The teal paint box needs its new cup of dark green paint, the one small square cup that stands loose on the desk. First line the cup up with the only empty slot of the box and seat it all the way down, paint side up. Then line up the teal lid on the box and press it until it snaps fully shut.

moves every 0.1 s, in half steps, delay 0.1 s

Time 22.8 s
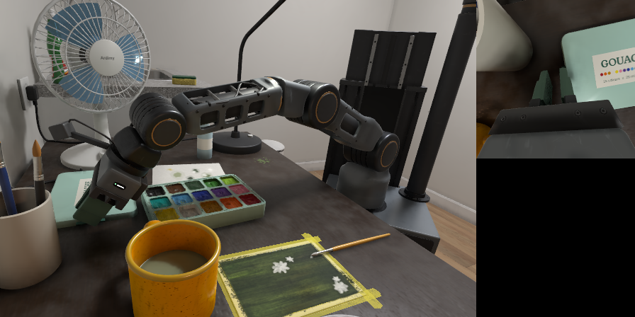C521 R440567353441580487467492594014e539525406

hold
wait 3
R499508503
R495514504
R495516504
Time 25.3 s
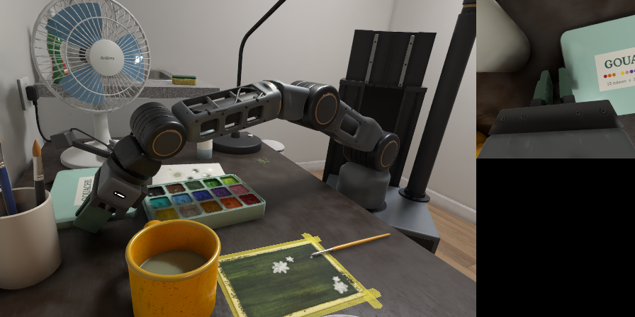C521 R439571353441579487467491594015e539525406

R506512485
R509512476
R511514471
R511514471
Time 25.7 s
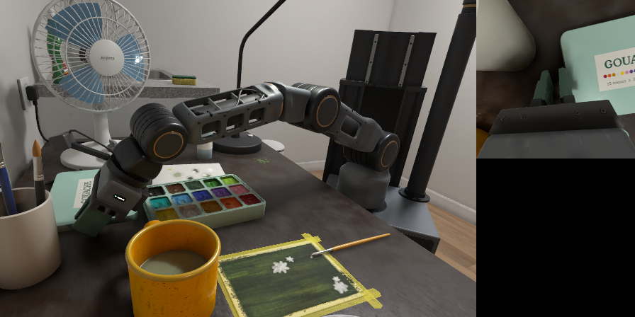C521 R440571350441579487467491594015e539526405

R511514471
R511512475
R507506483
R502496493
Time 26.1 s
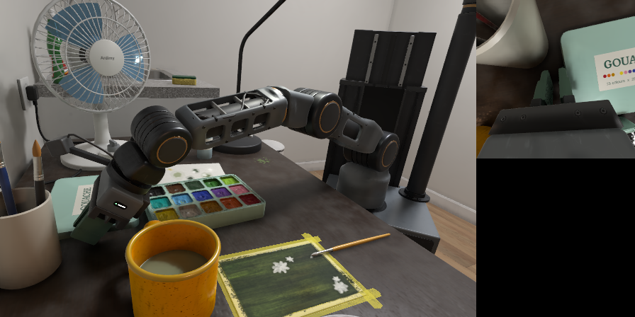C521 R442571345441579487467491594014e540529402

R499480498
R498468507499500498540
R493470536498504494540
R487482568498508488540
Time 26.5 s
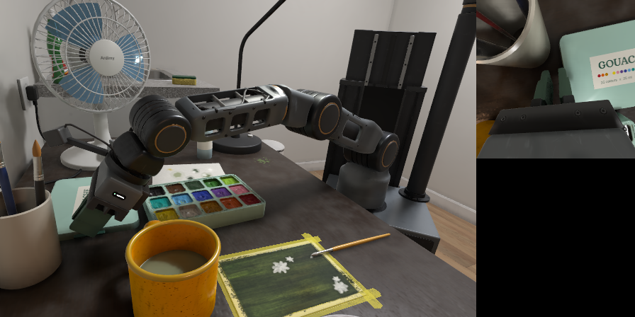C521 R442566346442580486467492594014e540529402

R483492590499510484540
R483498601500512481540
R480500606499512479540
R479500604499512479540
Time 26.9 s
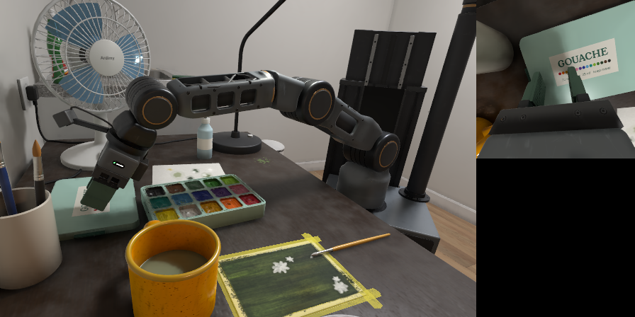C521 R439565366451587490474496597046e538524410

R482500599500512481540
R485502587501512483534
R487510561501508489500
R489518531501504496500
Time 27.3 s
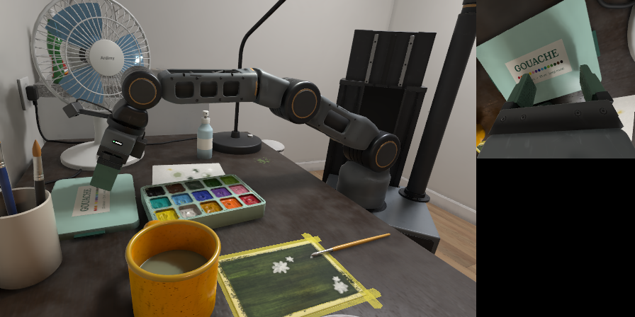C521 R435565386463593493482500598082e532525419

R496512512501502497500
hold
hold
hold
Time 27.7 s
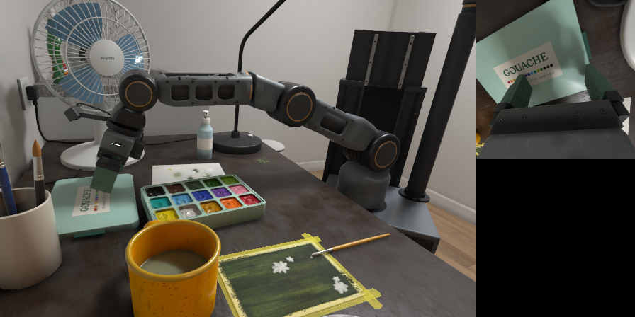C521 R434567388464593494483500599093e531527420

R501510496
R504522492501500502500
R503524495499502503500
R499516496499506503500
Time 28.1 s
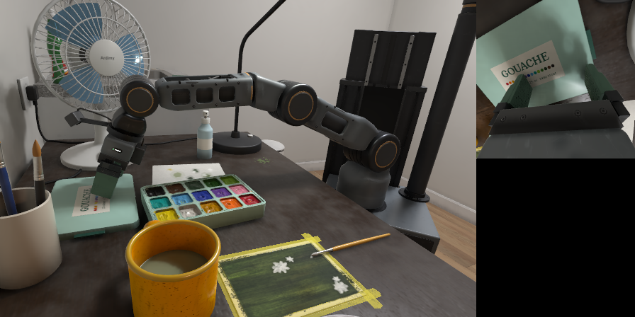C521 R434570387463593494484499599093e531526420

R496514493501512502500
R494514487499518504500
R491514484499524511500
R490512482501530515500
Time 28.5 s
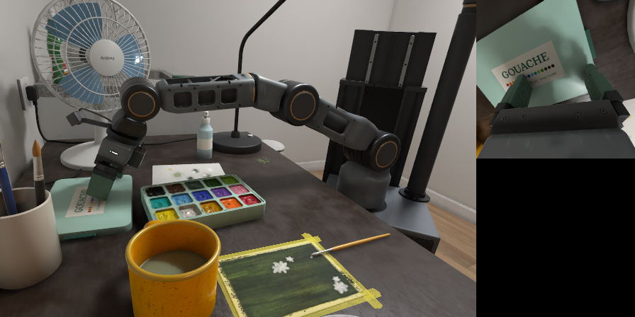C521 R433569386459591498494500600093e532526419

R490512482501530515500
R493514485500530513500
R504514499499532504500
R516516510498532494500
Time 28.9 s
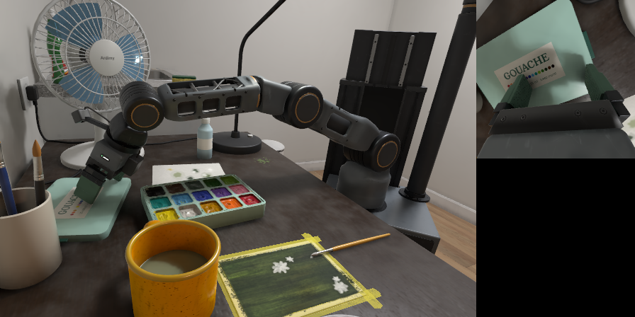C521 R432569383450586508515500599093e533527415

R523518518496532489500
R526518521495532485500
R527518523495532485500
R527518525495534485500
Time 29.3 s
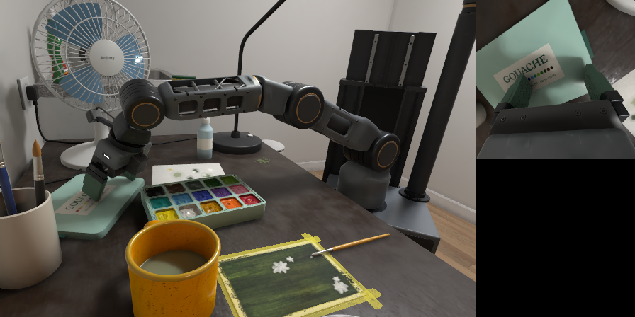C521 R437569387459590516536500593093e533527414

R529518524494534487500
R529516524494534489500
R529516524495534491500
R527516523496532493500
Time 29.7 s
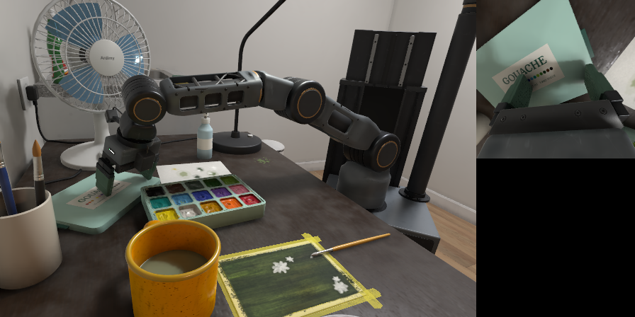C521 R442570392471593520557500582092e534524416

R523516518498524494500
R516516510499516496500
R508516506
hold
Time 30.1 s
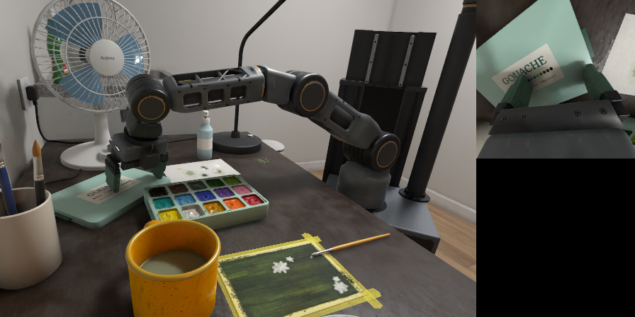C521 R446570395476594523569500573092e536521417

hold
R501498502
R501480504500502500470
R501462510496508501500
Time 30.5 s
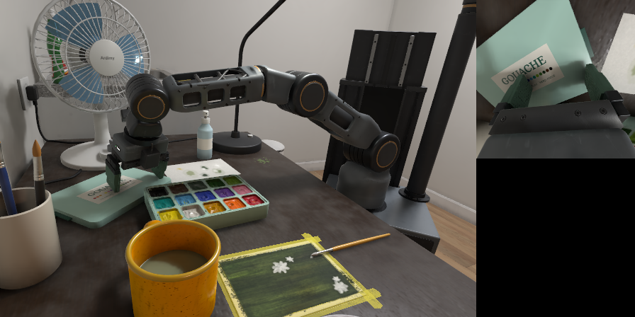C521 R446569395477595523569499572093e536521417

R503456516494516500500
R502472518489526499500
R503484516487532500500
R503492516487534500500
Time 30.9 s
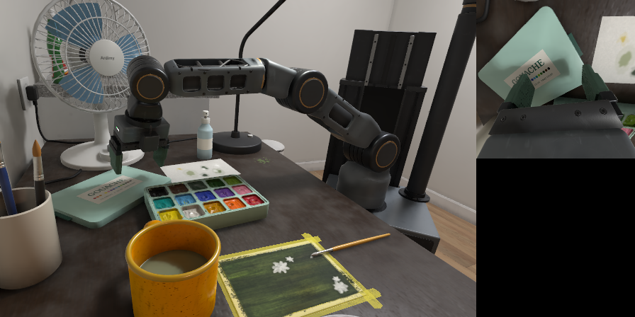C521 R447562398480596520579504562079e536519419

R502496518487536500500
R502498520487536498500
R503496522487534498500
R505496522489534497500
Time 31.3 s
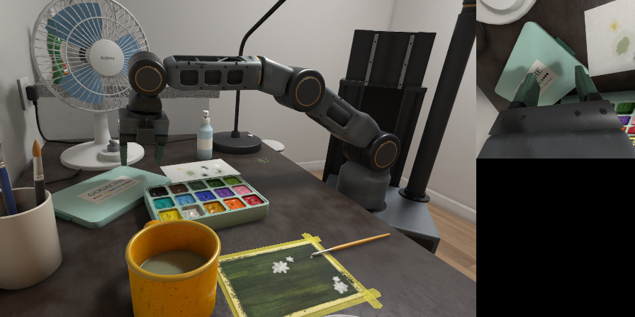C521 R448561402485598515592508538062e535519422

R505498522489536497500
R503500522489536497500
R503498522489536497500
R503498522491536497500
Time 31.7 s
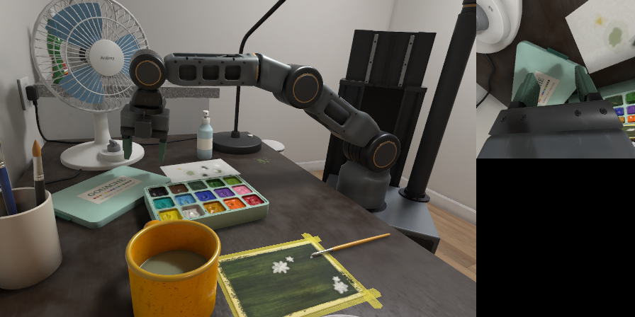C521 R449561407490599510599509511062e534517426

R503498522492536494500
R504498520492534494500
R504500520492534494500
R504502518492536494500
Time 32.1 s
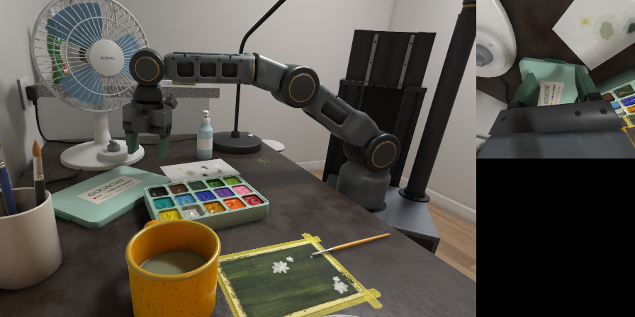C521 R449560411495600505599505484062e533518429

R503506516492536494500
R503514516494528496500
R503520516497518497500
R501530510497510499500
